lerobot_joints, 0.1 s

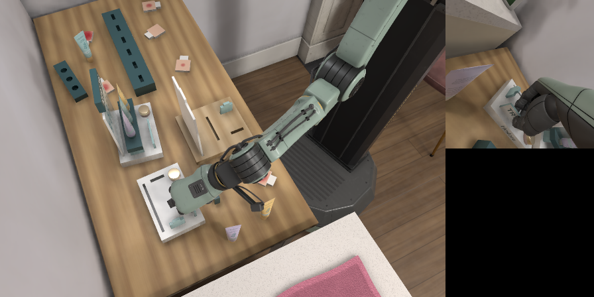R joints -4 19 81 -32 -69 14, 692 -62 62, -8 -38 -92, 97 -24 2, 2, tips 19 45 148, 30 67 150, 8 66 150, -13 51 67. Torso joints 717. Base. Camera 852 240 934, -33 -35 -88, -74 68 0
{"j1.pos": -4.3, "j2.pos": 18.6, "j3.pos": 81.2, "j4.pos": -31.5, "j5.pos": -69.2, "j6.pos": 13.7, "grip.pos": 2, "thumb_x.pos": 19.1, "thumb_y.pos": 45.3, "thumb_z.pos": 148.5, "index_x.pos": 30.2, "index_y.pos": 66.6, "index_z.pos": 150.0, "middle_x.pos": 7.8, "middle_y.pos": 66.1, "middle_z.pos": 149.8, "ring_x.pos": -13.4, "ring_y.pos": 51.4, "ring_z.pos": 66.9, "t1.pos": 716.5, "forward.pos": 0.0, "left.pos": 0.0, "turn_left.pos": 0.0}

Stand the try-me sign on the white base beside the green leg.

{"j1.pos": -3.8, "j2.pos": 18.5, "j3.pos": 79.9, "j4.pos": -30.7, "j5.pos": -67.6, "j6.pos": 14.4, "grip.pos": 0, "thumb_x.pos": 19.6, "thumb_y.pos": 52.9, "thumb_z.pos": 146.1, "index_x.pos": 30.1, "index_y.pos": 62.5, "index_z.pos": 148.5, "middle_x.pos": 8.3, "middle_y.pos": 62.4, "middle_z.pos": 148.5, "ring_x.pos": -13.4, "ring_y.pos": 50.6, "ring_z.pos": 67.4, "t1.pos": 716.6, "forward.pos": 0.0, "left.pos": 0.0, "turn_left.pos": 0.0}
